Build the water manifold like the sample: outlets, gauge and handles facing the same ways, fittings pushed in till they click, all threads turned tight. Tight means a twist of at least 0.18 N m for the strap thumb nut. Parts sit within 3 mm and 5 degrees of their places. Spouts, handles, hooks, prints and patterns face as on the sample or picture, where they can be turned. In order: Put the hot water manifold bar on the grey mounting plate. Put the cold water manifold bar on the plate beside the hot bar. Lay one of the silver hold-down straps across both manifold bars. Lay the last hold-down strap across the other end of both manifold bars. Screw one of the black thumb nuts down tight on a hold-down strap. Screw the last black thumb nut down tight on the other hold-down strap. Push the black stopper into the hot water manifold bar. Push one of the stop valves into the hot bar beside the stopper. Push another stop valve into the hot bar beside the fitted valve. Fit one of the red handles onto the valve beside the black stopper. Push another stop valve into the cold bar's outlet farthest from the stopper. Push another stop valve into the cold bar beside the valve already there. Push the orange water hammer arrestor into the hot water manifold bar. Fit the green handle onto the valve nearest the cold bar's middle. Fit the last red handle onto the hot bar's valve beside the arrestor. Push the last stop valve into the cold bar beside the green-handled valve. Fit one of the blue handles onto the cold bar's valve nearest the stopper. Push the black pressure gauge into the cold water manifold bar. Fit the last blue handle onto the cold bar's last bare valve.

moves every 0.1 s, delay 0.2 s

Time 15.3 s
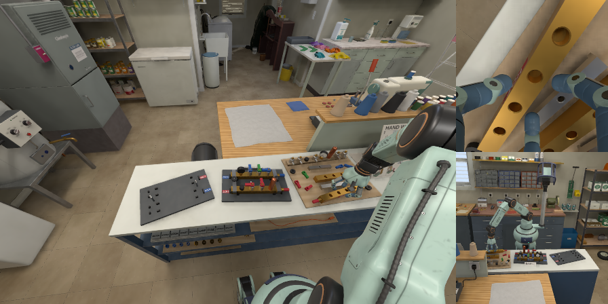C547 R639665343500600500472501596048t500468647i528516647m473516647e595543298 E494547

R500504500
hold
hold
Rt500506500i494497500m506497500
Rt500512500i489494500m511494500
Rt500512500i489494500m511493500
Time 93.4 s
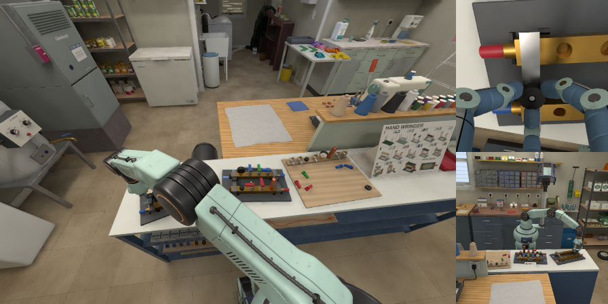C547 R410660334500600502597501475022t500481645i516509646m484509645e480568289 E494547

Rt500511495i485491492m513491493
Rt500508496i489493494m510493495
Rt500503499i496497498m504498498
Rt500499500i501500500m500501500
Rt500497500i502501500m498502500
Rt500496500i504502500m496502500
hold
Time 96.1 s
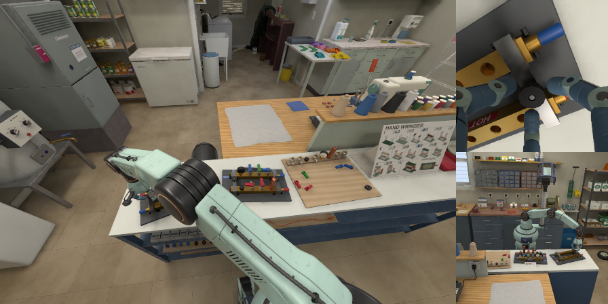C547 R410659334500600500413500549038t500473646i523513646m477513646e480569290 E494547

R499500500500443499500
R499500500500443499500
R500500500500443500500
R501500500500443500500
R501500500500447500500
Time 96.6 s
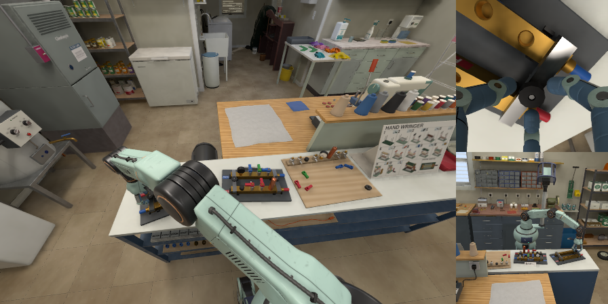C547 R410659334501600500415501448038t500473646i523513646m477513646e479570290 E494547

R500500500500467500500
hold
R500500500500498500500
hold
hold
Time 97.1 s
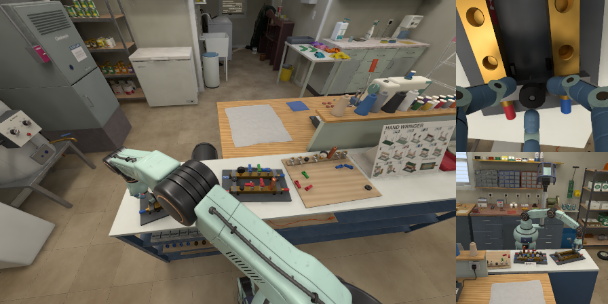C547 R410659334501600500471501404038t500473646i523513646m477513646e479570290 E494547

Rt500504500i495497500m504498500
Rt500510500i490494500m509495500
Rt500510500i491495500m509495500
Rt500501500i497498499m503499499
Rt500505497i490494494m509495495
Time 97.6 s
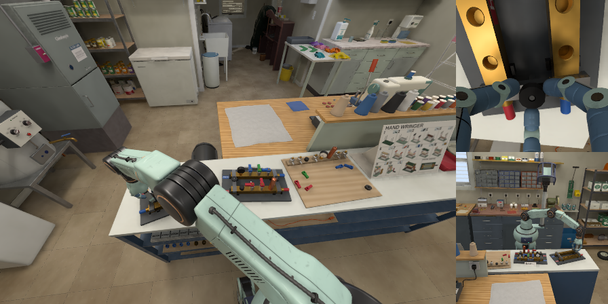C547 R410659334501600500471501404026t500479646i518510647m481511646e479570290 E494547

Rt500512493i481489488m518490489
R499499500500504500500t500517491i477487485m522488486
R500499500500523500500i478488486m521488487
R500499500500543500500
R500499500500551500500m519488488
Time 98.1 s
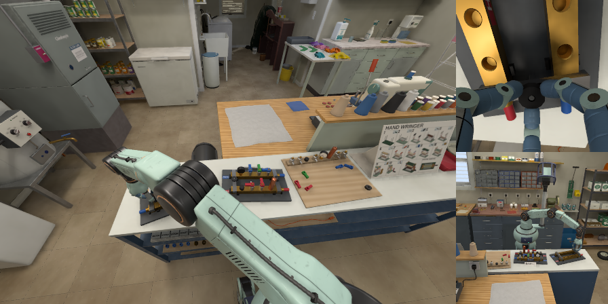C547 R410660334501600500464501407022t500481645i517509646m484510645e479570290 E494547

R500499500500553500500
R500499500500553500500
R500499500500554500500
R500498500500555501500
R500498500500554501500
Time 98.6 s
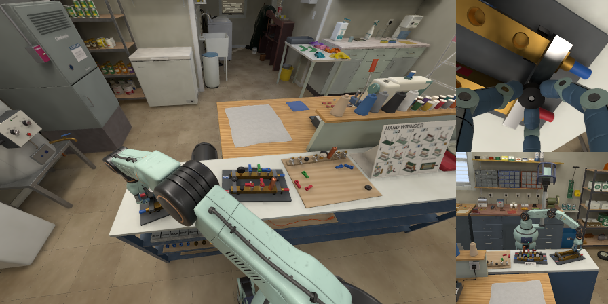C547 R410660334501600499403501476022t500481645i516509646m483509645e479570290 E494547

R500499500500554500500
R500499500500554500500
R500498500500554500500
R500498500500554501500
R500498500500554501500
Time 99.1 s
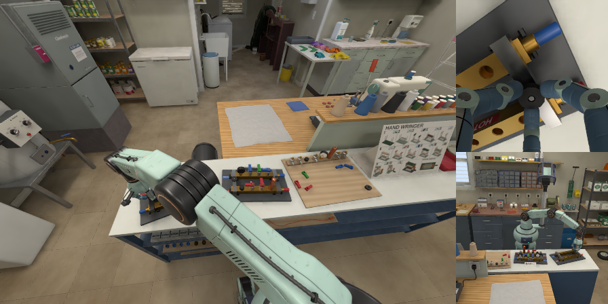C547 R410660334500600499428500569022t500481645i516509646m483509645e480570290 E494547

R501498500500554500500
R500499500500555500500
R500498499500554500500
R500498499500553500500
R500498500501553500500
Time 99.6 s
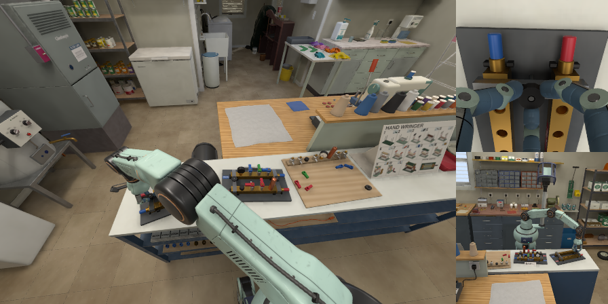C547 R410660334499600500522500598022t500481645i516509646m483509645e480569290 E494547

R500498500501554501500
R500498499500555501500
R500498500500555501500
R500498500500550500500
R500498499500530500500
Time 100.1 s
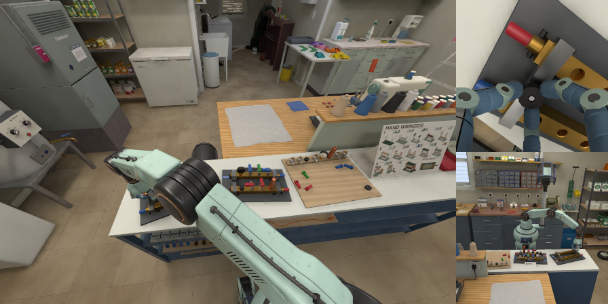C547 R410660334499600501594500533022t500481645i516509646m483509645e480568289 E494547

R500498500500511500500
Rt500513494i482490489m517490490
Rt500510496i485492492m513492493
hold
hold
Rt500505498i492496497m507496497
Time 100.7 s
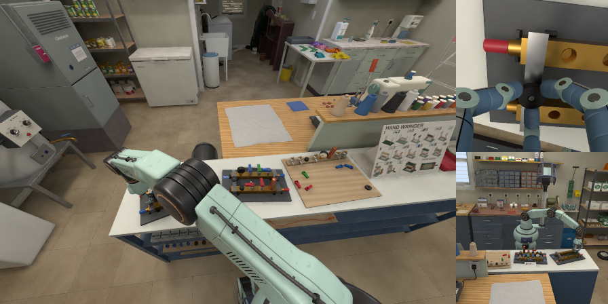C547 R410660334500600501600500496022t500480645i516509646m483509645e480568289 E494547

Rt500500499i499500500m501500500
Rt500498500i502501500m498501500
Rt500496500i503502500m497502500
Ri503501499
Rt500498500
Rt500498500i503502500m498501500
Ri503502500m498501500
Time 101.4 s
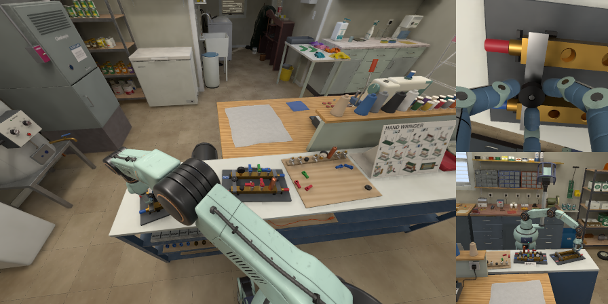C547 R410659334500600502600500496030t500477646i519511646m480511646e480568289 E494547

R500501500500488500500t500498501
R500501500500467500500t500498501m498501501
R500500500500453500500i501501501
R500499500500449500500
R500500500500448499500
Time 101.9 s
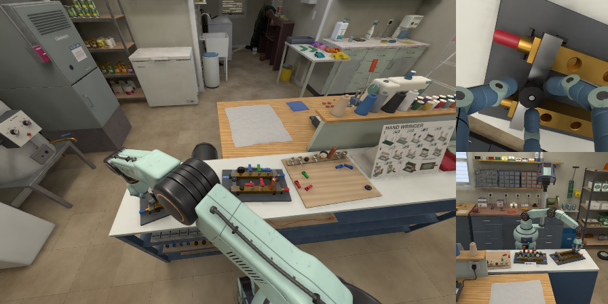C547 R410660334499600501598500519036t500474646i523513646m478513646e480568290 E494547

R500500500500447499500
R500500500500448500500
R500500500500447500500
R500500500500459500500
R500500500500480500500
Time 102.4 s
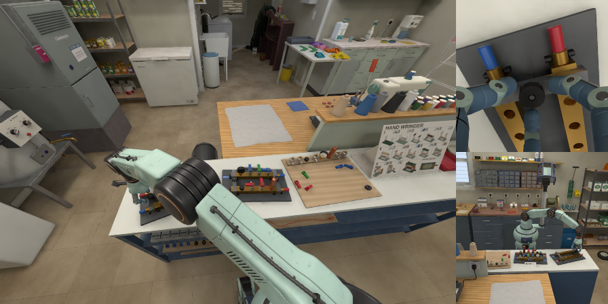C547 R410659334499600500531500595038t500473647i524513647m477513647e480568290 E494547

hold
hold
Rt500506500i494497500m506497500
Rt500505499i495498498m504498498
Rt500514494i482490491m518490491
Rt500504500i496497500m504497500
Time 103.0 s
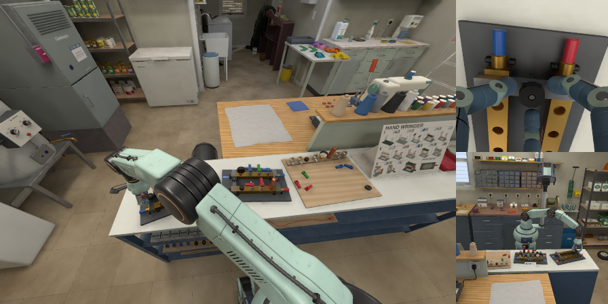C547 R410659334499600500504500600036t500474647i523513647m478513647e480568290 E494547

Rt500501500i499499500m501499500
Rt500513494i483490491m517490491
Rt500526485i469482476m531482476
Rt500530480i464479469m536480469
Rt500529481i465480470m535480470
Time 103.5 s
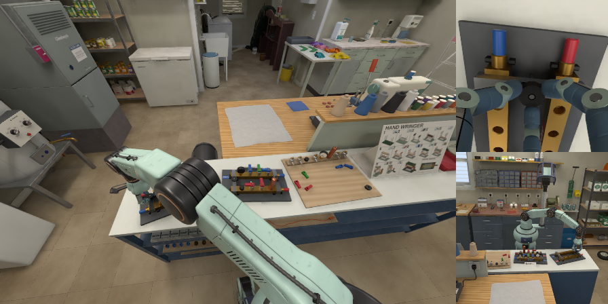C547 R410659334499600500504500600023t500480646i517510646m483510646e480568290 E494547

Ri466481472
R500504499499502500500t500523486i469483474m531482474
R500504499499511500500t500523485i468482473m532482473
R500504499500522500500
R500504499500527500500
